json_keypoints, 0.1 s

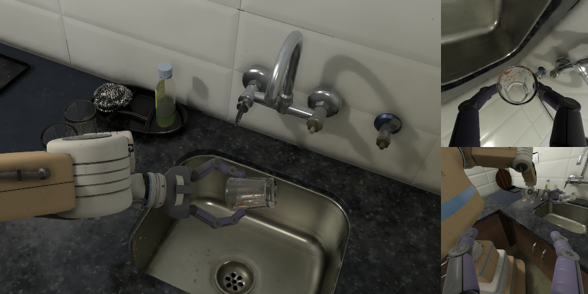R 306 -85 1107, -18 92 -34, 97 11 -20, 126, tips 0 -74 146, 0 74 147. L 571 381 938, 94 -17 -29, 30 81 50, 55, tips 0 41 146, 0 -30 146. Camera 292 -90 1643, 30 62 -73, 93 -37 7
{"right": {"points": [327.3, -195.9, 1147.8, 235.1, -93.3, 1121.5, 377.2, -77.2, 1091.6], "thumb": [0.0, -74.4, 146.1], "index": [0.0, 73.6, 146.7]}, "left": {"points": [458.2, 401.9, 972.8, 582.5, 411.6, 957.1, 560.0, 351.0, 919.6], "thumb": [0.0, 40.8, 145.8], "index": [0.0, -30.5, 146.1]}}

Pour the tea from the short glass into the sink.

{"right": {"points": [327.1, -196.0, 1147.9, 234.9, -93.4, 1121.4, 377.1, -77.3, 1091.8]}, "left": {"points": [452.7, 405.8, 966.3, 575.7, 410.8, 954.8, 560.6, 359.2, 927.9], "thumb": [0.0, 16.7, 140.9], "index": [0.0, 2.7, 134.7]}}
